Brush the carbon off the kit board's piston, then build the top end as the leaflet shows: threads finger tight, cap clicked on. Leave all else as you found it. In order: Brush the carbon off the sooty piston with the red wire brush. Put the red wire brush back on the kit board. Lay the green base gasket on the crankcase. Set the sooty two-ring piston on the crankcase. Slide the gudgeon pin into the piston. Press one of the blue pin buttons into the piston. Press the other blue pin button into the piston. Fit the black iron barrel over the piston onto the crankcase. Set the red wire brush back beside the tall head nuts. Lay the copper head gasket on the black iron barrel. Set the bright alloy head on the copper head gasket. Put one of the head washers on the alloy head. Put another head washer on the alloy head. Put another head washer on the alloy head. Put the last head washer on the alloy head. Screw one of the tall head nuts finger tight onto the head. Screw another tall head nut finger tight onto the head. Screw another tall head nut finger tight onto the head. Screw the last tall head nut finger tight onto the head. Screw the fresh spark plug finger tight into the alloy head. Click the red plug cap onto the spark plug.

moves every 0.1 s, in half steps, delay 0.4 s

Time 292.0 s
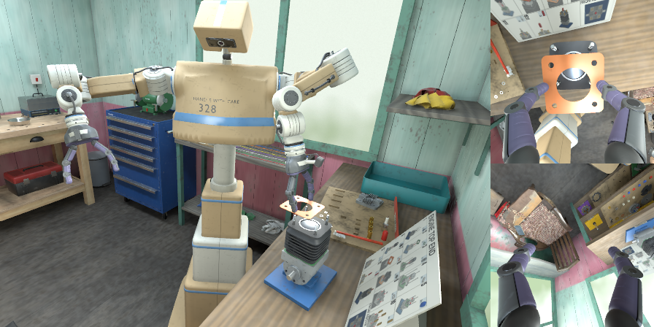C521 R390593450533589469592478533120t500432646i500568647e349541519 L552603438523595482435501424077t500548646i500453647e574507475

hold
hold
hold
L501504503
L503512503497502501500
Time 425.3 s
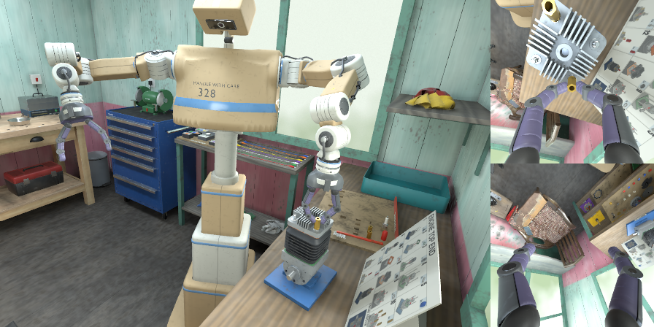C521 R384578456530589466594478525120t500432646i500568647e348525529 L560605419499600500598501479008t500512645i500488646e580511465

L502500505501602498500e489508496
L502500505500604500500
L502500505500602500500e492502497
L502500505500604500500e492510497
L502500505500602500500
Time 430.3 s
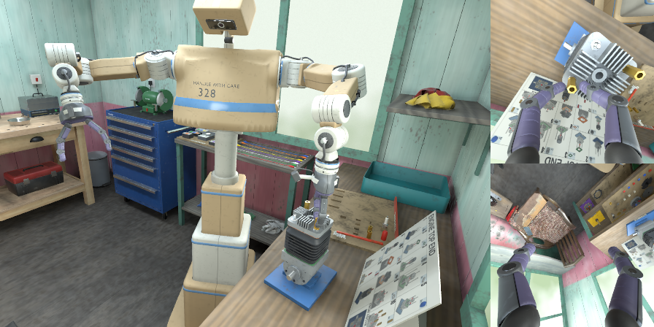C521 R384578456530589466594478525120t500432646i500568647e348525529 L560606420500600501500499600021t500519646i500481646e580516465

L503494503499500502500
L504492501t500496500i500504500
hold
L503496503t500496500
Lt500496500i500504500
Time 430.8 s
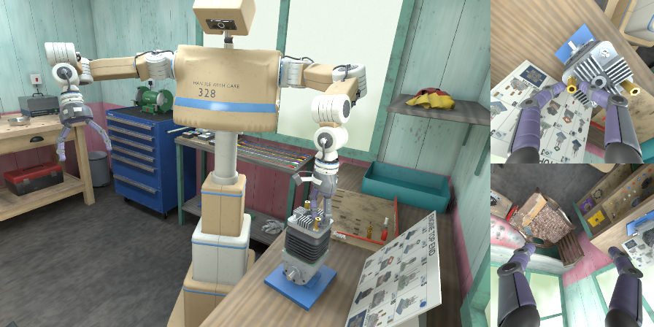C521 R384578456530589466594478525120t500432646i500568647e348525529 L560606420500600500481500598021t500519646i500481646e581516465

Lt500496500i500504500
Lt500501500i500504500
Lt500497499i500504499
Lt500490496i500514494
Lt500482492i500523488
Lt500480491i500526486
L501498503500506500500i500526486
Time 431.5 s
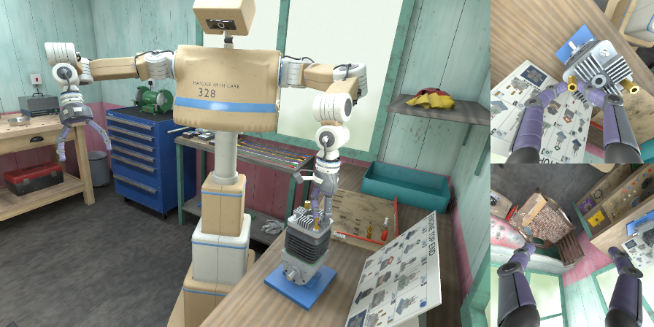C521 R384578456530589466594478525120t500432646i500568647e348525529 L560605419500600500481500598012t500515646i500487647e581516465

L501496503500544500500t500481491
L501496503500584500500
L501498503500602500500
L501496504499604502500e490480499
L501496504499604502500
L501498504500606500500
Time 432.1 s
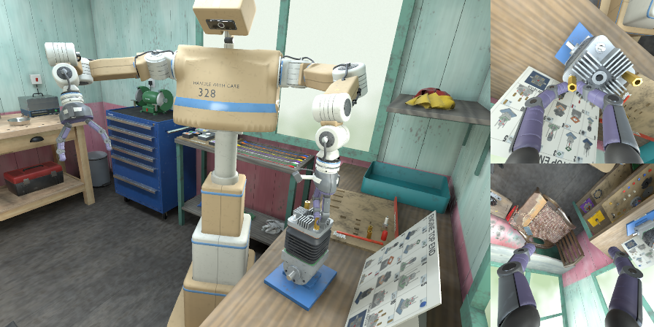C521 R384578456530589466594478525120t500432646i500568647e348525529 L560605419500600500505500600008t500513646i500488646e581515465

L501496504500604500500
L502496505500606500500e492504497
L502498505498608499500
L502498505498606499500e494502498
L502496505500606500500e491502497
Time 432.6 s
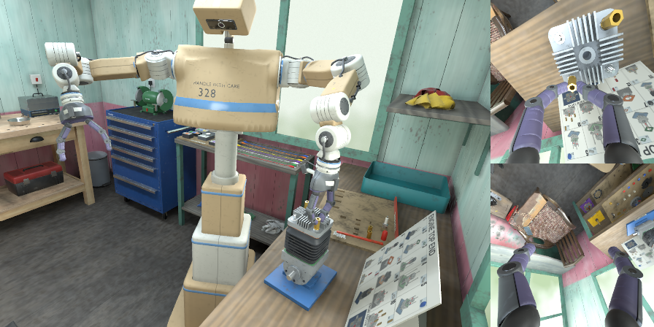C521 R384578456530589466594478525120t500432646i500568647e348525529 L560605419499600500580500559008t500512646i500488646e580511465

L502496505500604500500e492506497
L502498505500606500500
L502498505500604500500e495502496
L502496505498606499500
L504496506500608500500e497504497
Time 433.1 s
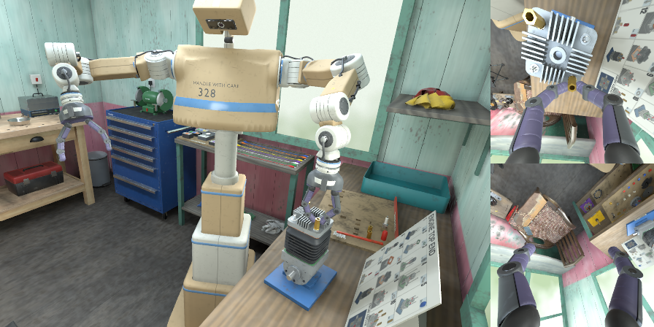C521 R384578456530589466594478525120t500432646i500568647e348525529 L560605419499600500589501455008t500512646i500488646e580510465

L504498506500608500500
L504498506500606500500e491502497
L504496506498604499500e496508499
L505498504498604499500
L505498504500606500500e495504496
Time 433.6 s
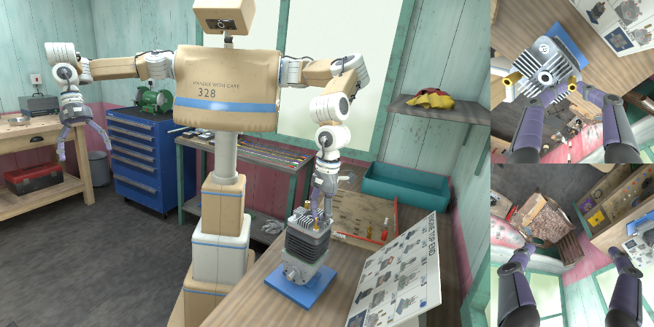C521 R384578456530589466594478525120t500432646i500568647e348525529 L560605419499600501510501401008t500513646i500488646e580510465

L505496504500606500500
L505498504500604500500e491502497
L505498504500604500500e497508497
L505496504500606500500
L503496503498600499500t500486494i500520491
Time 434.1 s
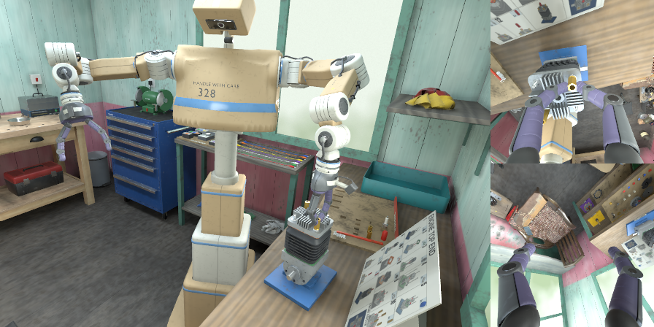C521 R384578456530589466594478525120t500432646i500568647e348525529 L560605420499600500429500430008t500513646i500488646e580510465

L503498503498562499500t500495498i500507497
Lt500501500i500499500
Lt500503500i500497500
Lt500504500i500496500
L503498503
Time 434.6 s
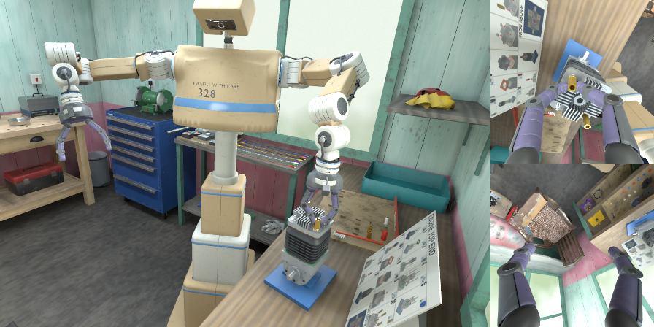C521 R384578456530589466594478525120t500432646i500568647e348525529 L560605420500600500403500525008t500513646i500488646e579509465

hold
Lt500502500i500498500
L501496503500494500500i500498500
L501496503500456500500
L501498503499414502500
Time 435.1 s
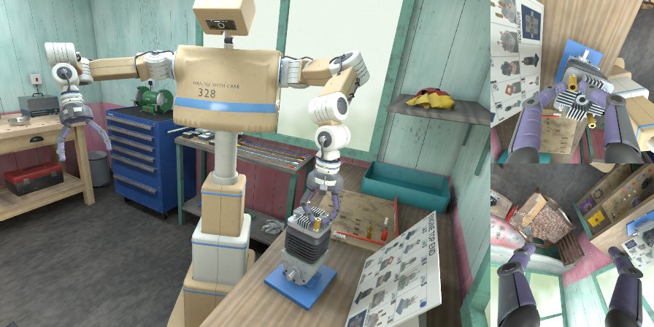C521 R384578456530589466594478525120t500432646i500568647e348525529 L560606420500600500404500528016t500517646i500484646e579509465

L502498505499396502500
L502498505502394501500
L503498503502392501500
L501500504500394500500
L501498504500394500500
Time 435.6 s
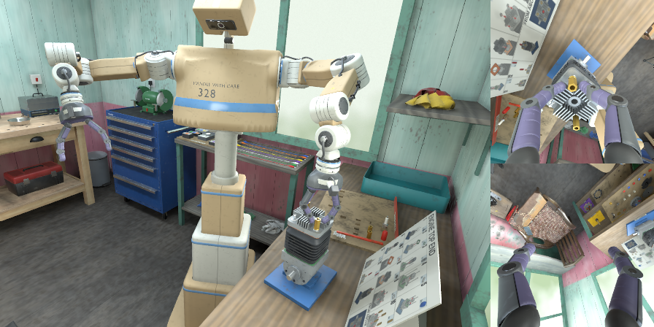C521 R384578456530589466594478525120t500432646i500568647e348525529 L560605419499600500401499486020t500519646i500482646e580510465

L501498504500394500500e494510498
L502498505500392500500e493502495
Re503502492 L503498503500394500500
L501498503502394501500e489502494
L501498504502392501500
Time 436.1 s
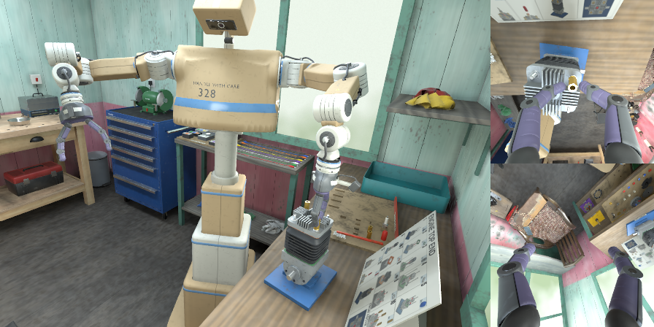C521 R384578456530589466594478525120t500432646i500568647e348525529 L560605420499600500459500409021t500519646i500482646e581515465

L499494502500392500500e491494497
L502498505500392500500
L501498503500392500500e491502497
L503500503502390501500e489502496
L501496503500392500500e491498497
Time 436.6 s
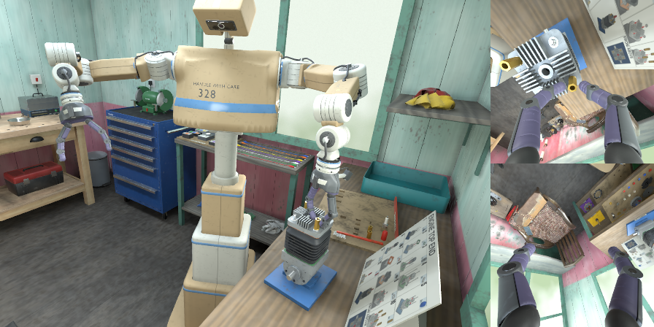C521 R384578456530589466594478525120t500432646i500568647e348526529 L560605420499600500555501416021t500519646i500482646e581516465

L501496504500392500500
L502498505500394500500e493498495
L503500503500394500500
L501496503500392500500e491502497
L502498505502392501500e491500495
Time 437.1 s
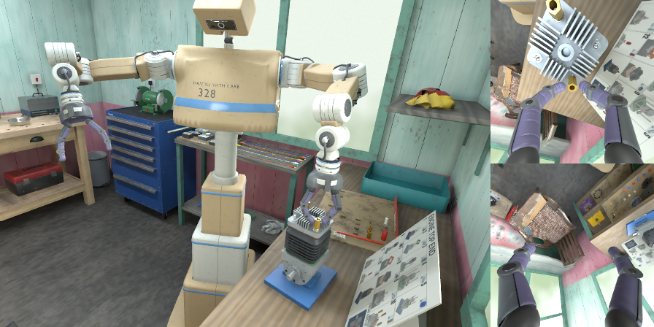C521 R384578456530589466594478525120t500432646i500568647e348526529 L560605419500600500600500503021t500519646i500482646e581516465

L503498503499394502500e494496498
L503496503500392500500
L503498503500392500500e492504497
L502502505500400500500
L501496503500436500500e493500495
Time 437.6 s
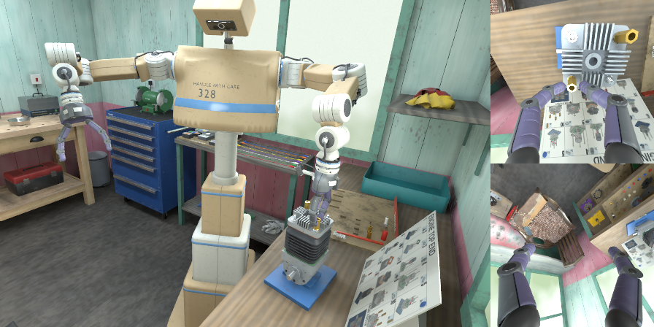C521 R384578456530589466594478525120t500432646i500568647e348526529 L560606420500600501552500586021t500519646i500482646e581516465

hold
hold
hold
L502498505500498500500
Lt500495500i500504500
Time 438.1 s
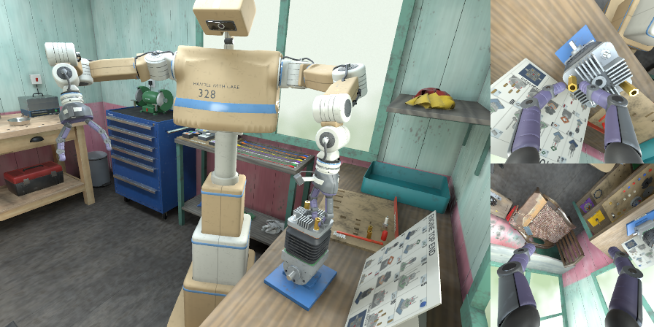C521 R384578456530589466594478525120t500432646i500568647e348526529 L560606419500600500476499597021t500519646i500482646e581516465

hold
L502498505498500499500t500495500
Lt500495500i500504500
Lt500495500i500504500
Lt500499500i500500501
Lt500493497i500510496
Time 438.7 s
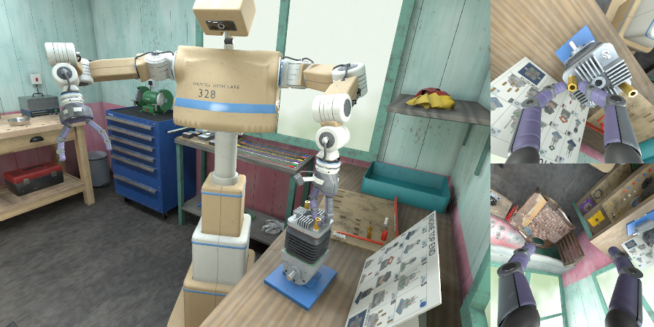C521 R384578456530589466594478525120t500432646i500568647e348526529 L560605419500600501475499597015t500516646i500484646e581516465

Lt500486493i500521490
L501498503500508500500t500480490i500528485
L501496503500544500500t500481490i500526486
L501496503500584500500t500481490i500527486
L501496503500602500500
L501496503500606500500
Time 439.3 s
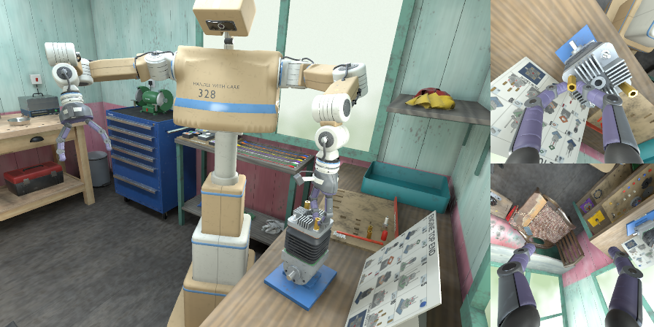C521 R384578456530589466594478525120t500432646i500568647e348526529 L560606420500600500476500597008t500512646i500487646e581516465

L501496503500608500500e489480496
L501496504500606500500
L501496504500606500500
L501496504500608500500e492500497
L500496506500606500500e494510498
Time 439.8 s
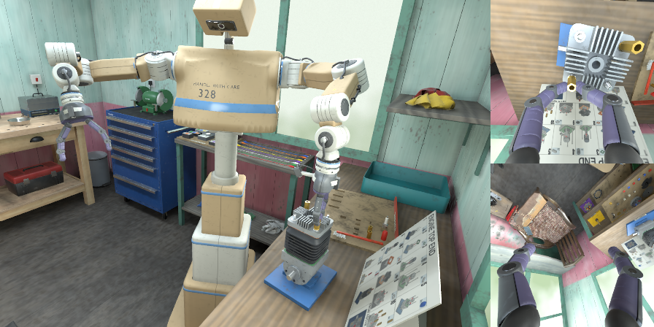C521 R384578456530589466594478525120t500432646i500568647e348526529 L560606419500600500555500583008t500512646i500487646e580513465

L500496506500608500500
L502496507500608500500e494504498
L502496507500608500500
L502496507501606498500e495504496
L502496507501608498500
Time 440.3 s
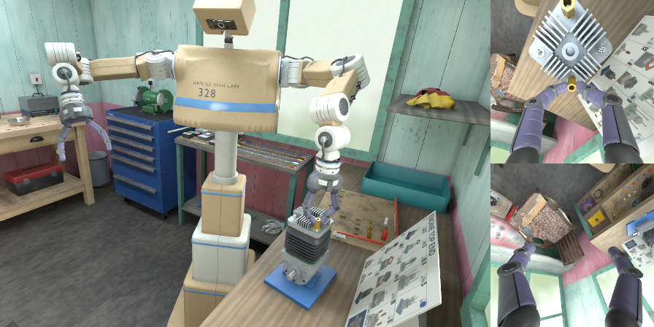C521 R384578456530589466594478525120t500432646i500568647e348525529 L560606419500600500600500498008t500512646i500487646e580510465

L504496508500606500500e494504498
L504496508500606500500
L504496508500608500500e492504497
L504496506501606498500e493510495
L506496506499606497500
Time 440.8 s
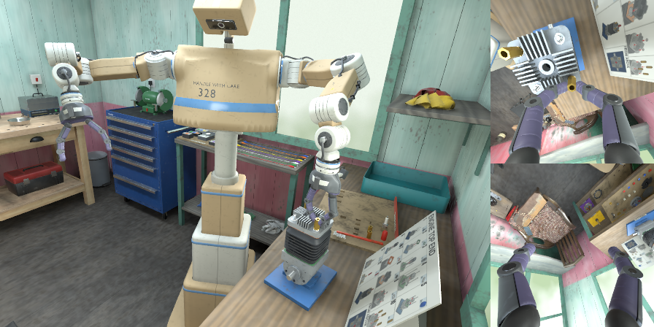C521 R384578456530589466594478525120t500432646i500568647e348525529 L560606419500600500552500414008t500512646i500488646e580510465

L506496506498606499500e496498499
L506496506500608500500e494504498
L507496505500606500500e494506498
L505496504501604498500e489502496
L505496504501608498500e493504495
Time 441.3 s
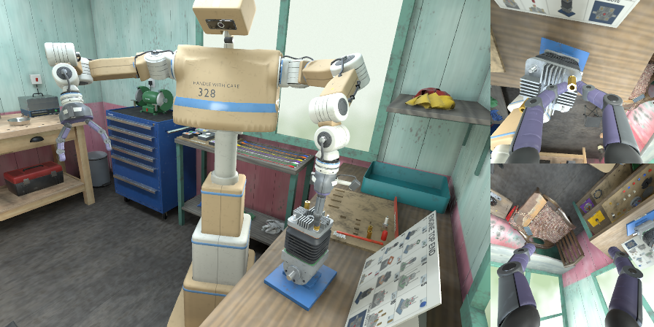C521 R384578456530589466594478525120t500432646i500568647e348525529 L560606420500600500454500411008t500512646i500488646e580510465

L505496504500608500500
L506496502500598500500t500485493i500520490
L505496504500564500500t500495498i500507497
Lt500501500i500499500
L506496502500504500500t500503500i500497500
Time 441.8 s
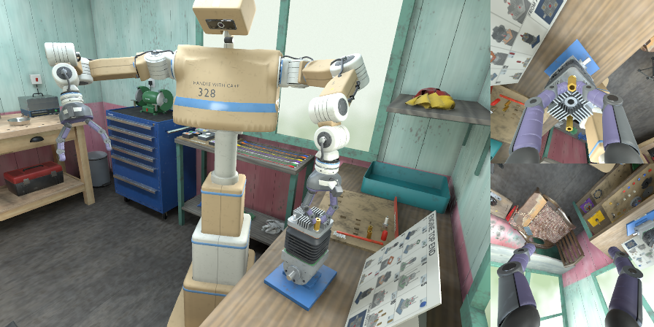C521 R384578456530589466594478525120t500432646i500568647e348525529 L560606420500600500400500490008t500512646i500488646e580510465

Lt500504500i500496500
L503498503i500496500
Lt500502499
Li500499500
L501498504500492500500t500501500i500499500
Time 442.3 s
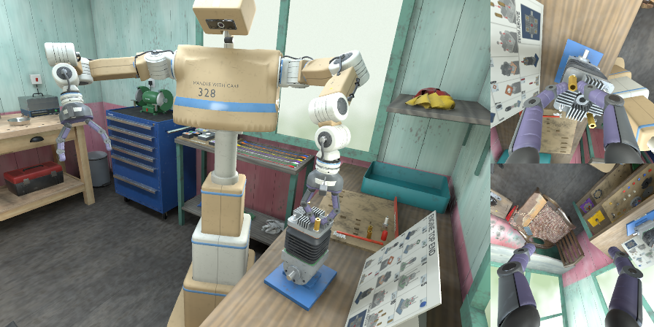C521 R384578456530589466594478525120t500432646i500568647e348525529 L560606420500600500404500529013t500516646i500486646e579509465

L501498504500454500500
L503498503500414500500i500499500
L503498503499396502500t500501500
L502498505500394500500
L502498505500394500500
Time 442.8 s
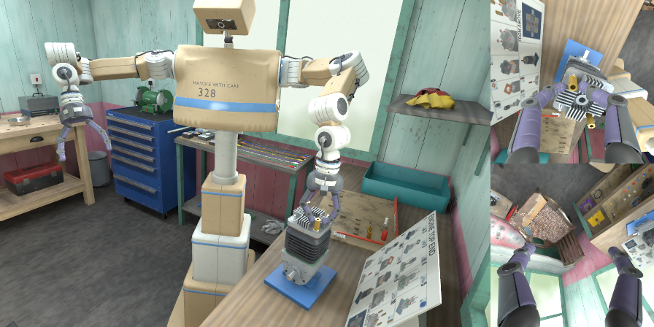C521 R384578456530589466594478525120t500432646i500568647e348525529 L560606420500600500404500527019t500518645i500483646e579509465

L501498504500392500500
L501498504500392500500
L501498504500392500500e494510498
L501498503500394500500
L501496503500394500500e490502499
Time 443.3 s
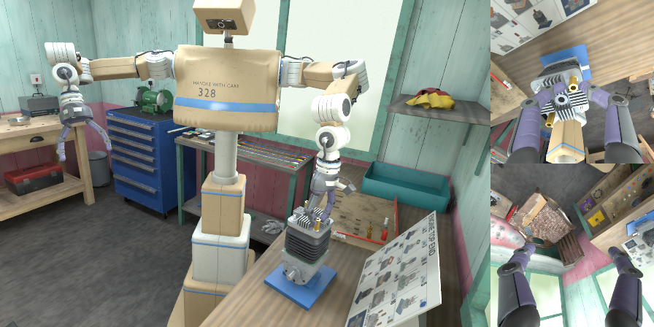C521 R384578456530589466594478525120t500432646i500568647e348525529 L560606420500600500426500432021t500519646i500482646e581513465

L501498504500396500500e491496497
L501498504500392500500
L501498503500392500500e493500495
Re501502490 L503498503499394502500e492496497
L502496505500392500500
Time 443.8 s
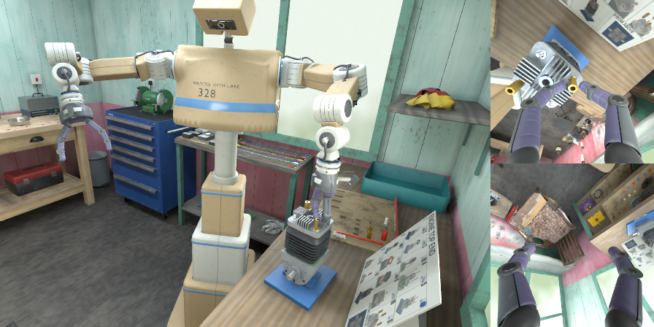C521 R384578456530589466594478525120t500432646i500568647e348525529 L560606420500600500517500402021t500519646i500482646e581516465

L501496503500392500500e491500495
Re502502494 L502502505500392500500
L501496503499394502500e496504499
L501496503499392502500e494502498
L503500503500392500500e491502495
